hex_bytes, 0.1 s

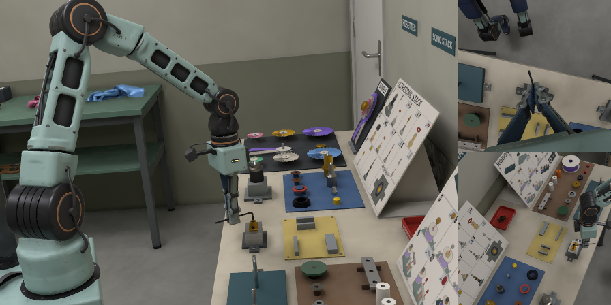R -48 574 1260, 0 100 -1, -41 1 91, 2. Base. Camera 646, -3 31 95, 100 10 0

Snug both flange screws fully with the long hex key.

7F38487FF7FC80493FFFF800800800
